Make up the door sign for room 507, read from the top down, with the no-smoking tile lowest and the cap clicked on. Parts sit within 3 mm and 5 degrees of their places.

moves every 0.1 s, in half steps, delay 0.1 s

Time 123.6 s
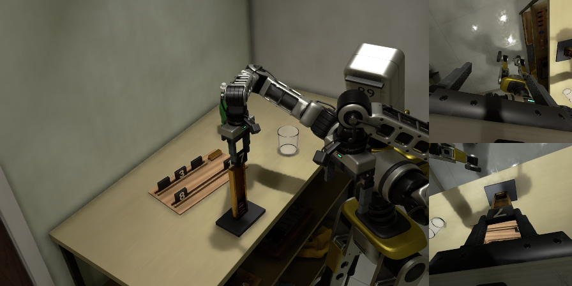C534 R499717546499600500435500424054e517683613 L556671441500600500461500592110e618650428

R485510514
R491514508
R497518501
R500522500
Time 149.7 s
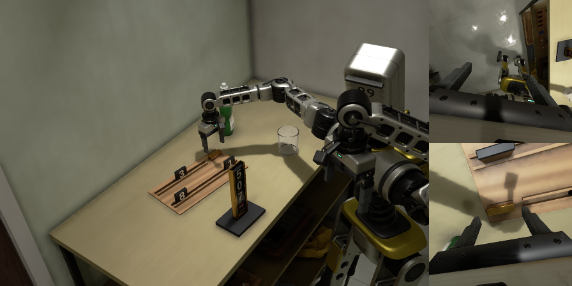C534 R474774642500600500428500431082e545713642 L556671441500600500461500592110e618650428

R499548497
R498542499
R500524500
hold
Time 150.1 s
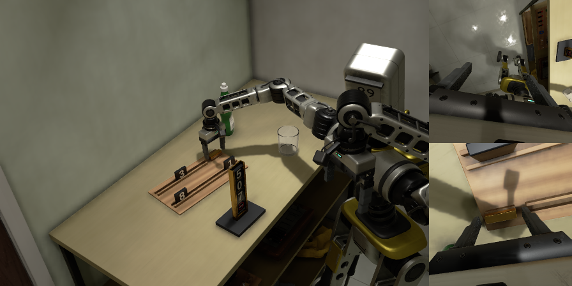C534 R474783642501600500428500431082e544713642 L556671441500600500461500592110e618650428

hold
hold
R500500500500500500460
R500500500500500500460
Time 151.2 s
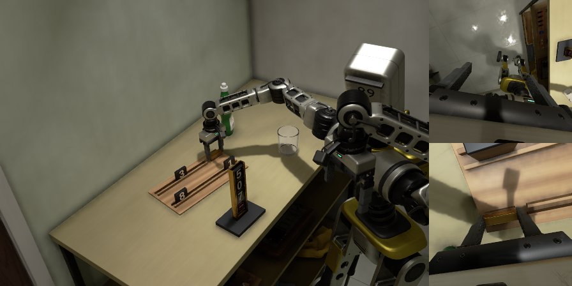C534 R474782641500600500428500431063e545713642 L556671441500600500461500592110e618650428

R513426466
R523420440497498501500
R531422424497496503500e525512506
R533428418e515512505
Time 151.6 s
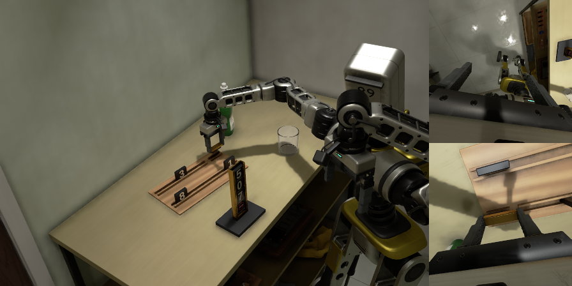C534 R477767633499600499428498430063e550714644 L556671441500600500461500592110e618650428

R530432413497498501500
R531436411496498499500
R530436407496496499500
R528438406
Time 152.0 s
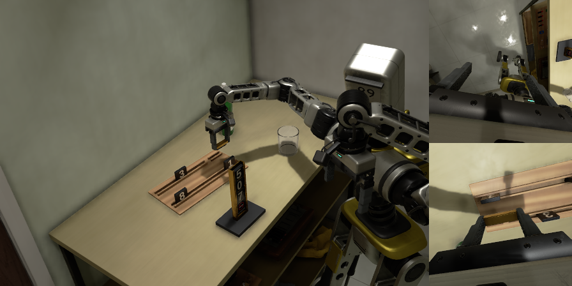C534 R484752614497600498430496429063e549713644 L556671441500600500461500592110e618650428

R526440405
R524442405501498498500
R523442402501496498500
R521444402
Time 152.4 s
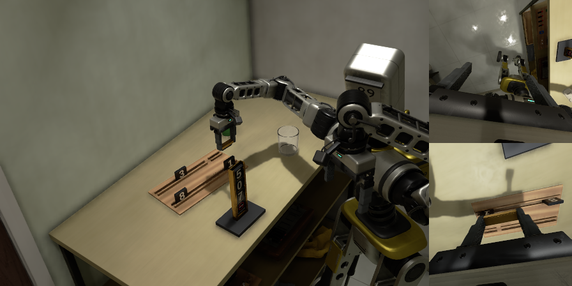C534 R489740594497600498431497428063e540708640 L556671441500600500461500592110e618650428

R521448402501498498500e443454461
R522452400501498498500
R520454397501496498500
R521462395
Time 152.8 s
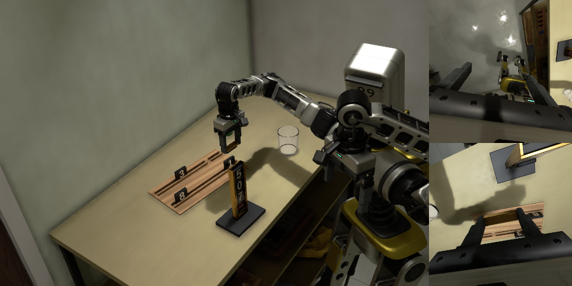C534 R494728573498600499432498426063e527698630 L556671441500600500461500592110e618650428

R524470394501498498500
R525478397501498498500
R519486414501498498500
R515494435e475472452
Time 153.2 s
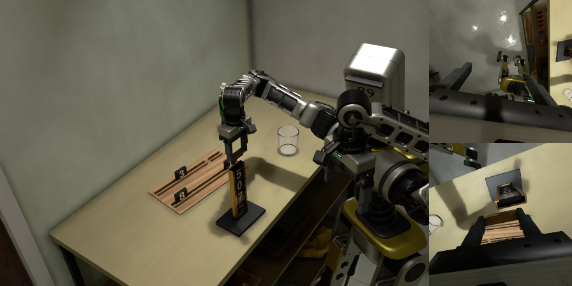C534 R499722551500600500434500425063e517690616 L556671441500600500461500592110e618650428

R509498465
hold
hold
hold
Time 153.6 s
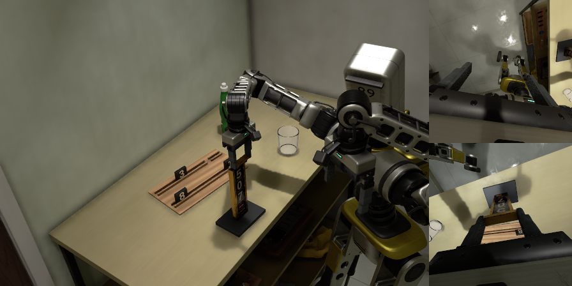C534 R500722545500600500434500425063e515687612 L556671441500600500461500592110e618650428

R491504508502500501500
R482508515
R482510517502500501500
R486512512
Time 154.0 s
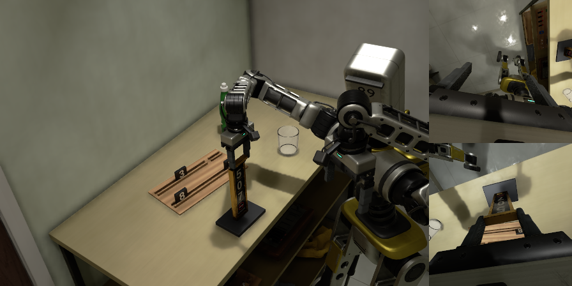C534 R498723547500600501434500425063e516689614 L556671441500600500461500592110e618650428

R494514506
R497516501
R500518500
R500518500
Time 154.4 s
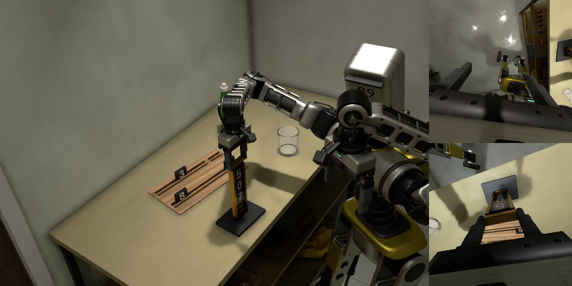C534 R497726548499600501434500425063e516690614 L556671441500600500461500592110e618650428

R500518500
R500522500
R500530500
R501538498501500503500
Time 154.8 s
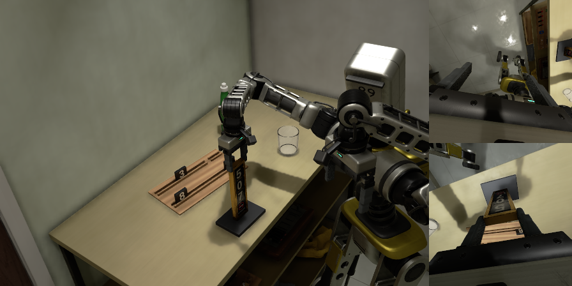C534 R497728548500600500434500425063e516691615 L556671441500600500461500592110e618650428

R501546498
R498552499
hold
hold
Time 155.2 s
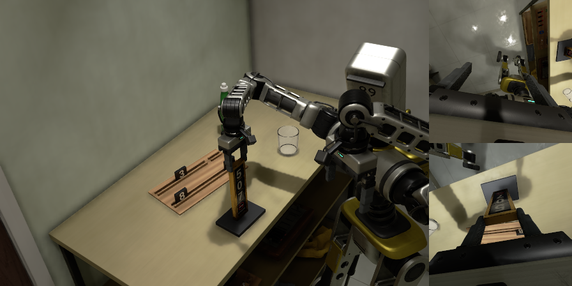C534 R497728548500600500434500425063e515691615 L557671441500600500461500592110e618650428

hold
R501534498
R501518498
R501508498e502496501
R501500498e503490499
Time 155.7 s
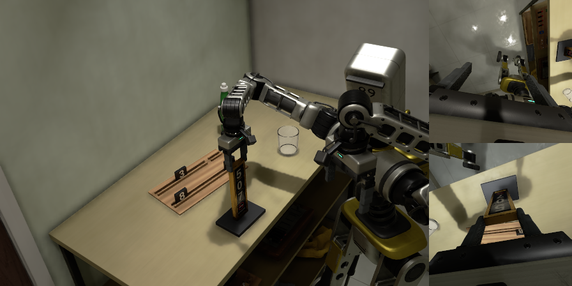C534 R497728548500600500434500425063e516691615 L556671441500600500461500592110e618650428

R501498498
R501496498
hold
hold
R501496498501500503519
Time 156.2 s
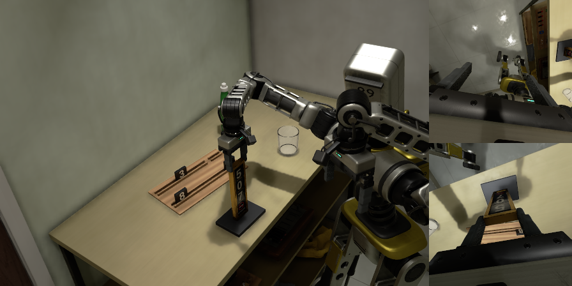C534 R497728548500600501434500425063e516690615 L556671441500600500461500592110e618650428

hold
hold
hold
hold
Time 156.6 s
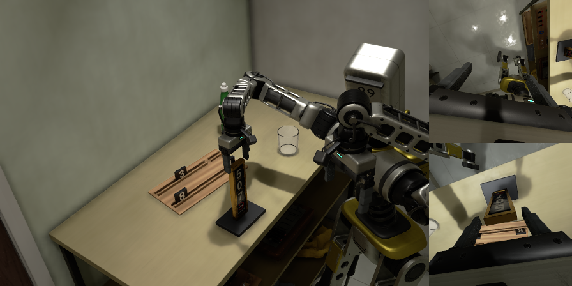C534 R497727548499600501434500425082e516690615 L556671441500600500461500592110e618650428

hold
R500488500
R500468500
R500448500
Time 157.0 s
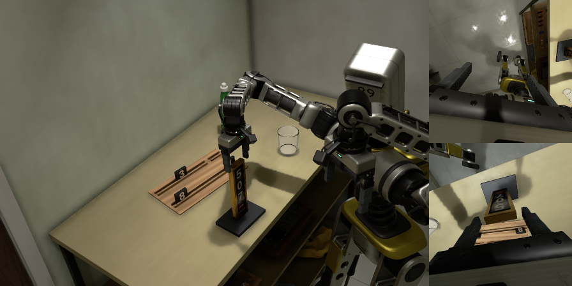C534 R497724548499600501434500425082e516689614 L556671441500600500461500592110e618650428

R500436500e502470486
R501434498e509460486
R501442498e512458489
R500460500e511470493
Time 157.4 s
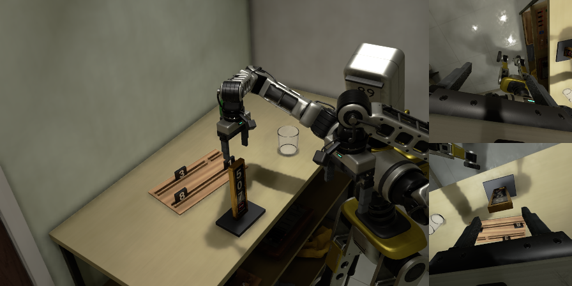C534 R497711548499600501434500425082e517681611 L556671441500600500461500592110e618650428

R500482500e506484496
hold
hold
hold
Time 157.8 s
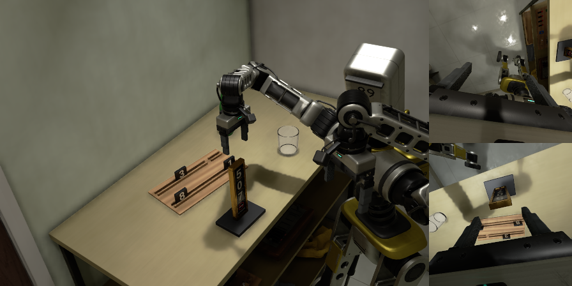C534 R497708548499600501434500425082e518679611 L556671441500600500461500592110e618650428

hold
hold
hold
hold
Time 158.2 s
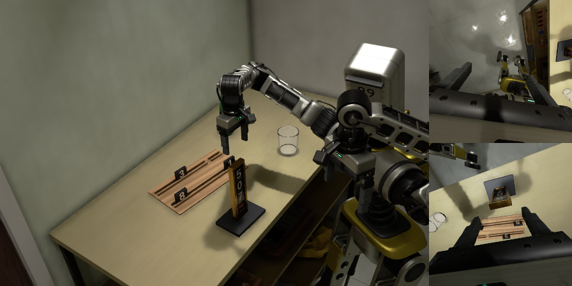C534 R497708548499600501434500425082e518679611 L556671441500600500461500592110e618650428

hold
hold
hold
hold
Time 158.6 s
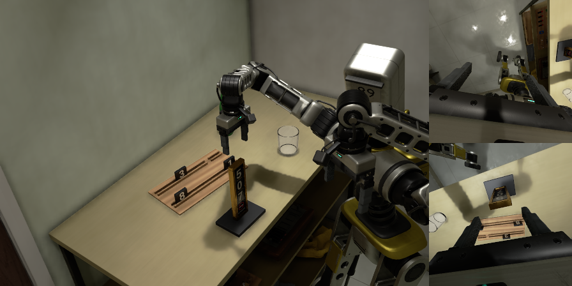C534 R497708548499600501434500425082e518679611 L556671441500600500461500592110e618650428

done
